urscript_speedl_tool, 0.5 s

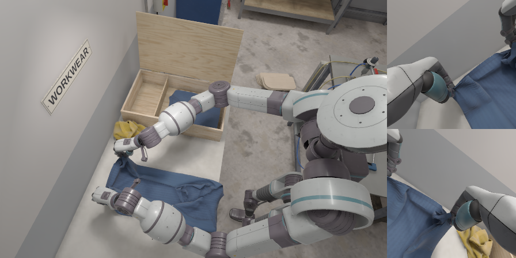R -294 1156 567, -18 98 2, -98 -18 12, 0, tips 19 54 151, 25 70 154, 6 66 153. L -337 1154 331, -17 98 4, 95 18 -26, 0, tips 19 -52 151, 25 -70 154, 6 -66 153. Base. Camera 2146, 5 84 54, 100 -6 0

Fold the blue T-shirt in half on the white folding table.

speedl(in_tool([0.006, -0.079, -0.075, -0.09, 0.01, 0.00]), a=5) # right
rq_move(255) # right
set_thumb([0.000, 0.000, 0.000]) # right
set_index([0.000, 0.000, 0.000]) # right
set_middle([0.000, 0.000, 0.000]) # right
speedl(in_tool([0.009, 0.080, -0.076, 0.10, 0.01, 0.00]), a=5) # left
rq_move(255) # left
set_thumb([0.000, 0.000, 0.000]) # left
set_index([0.000, 0.000, 0.000]) # left
set_middle([0.000, 0.000, 0.000]) # left
set_base([0.000, 0.000, 0.000])
